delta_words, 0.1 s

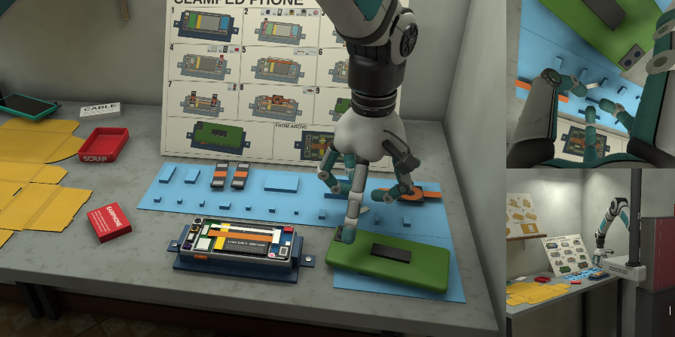R 152 450 572, 0 100 0, -78 0 62, 28, tips 0 -22 132, 112 -36 129, 13 18 132, -13 17 132, -110 -36 132. Base. Camera 485, -2 57 82, 100 4 0

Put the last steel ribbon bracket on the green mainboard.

R down 2 ccw 17 open 1t500500500i500500500m500500500r500500500l497499496 B500500500
